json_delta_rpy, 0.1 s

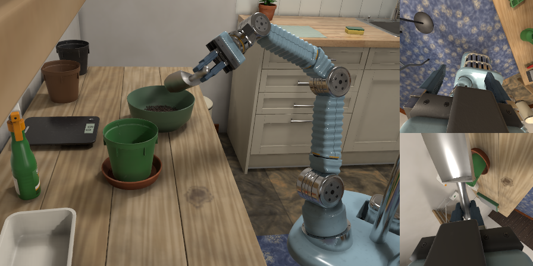R 375 -480 1090, 92 -10 -38, -24 62 -75, 21. L 424 203 943, 0 0 -100, 0 -100 0, 94. Camera 1144 68 1420, -72 -51 -47, -60 80 5

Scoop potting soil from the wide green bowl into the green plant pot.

{"right": {"position": {"x": -5.7, "y": -10.8, "z": -0.3}, "rotation": {"roll": 1.3, "pitch": -3.7, "yaw": 0.5}, "grip": 0.00}}
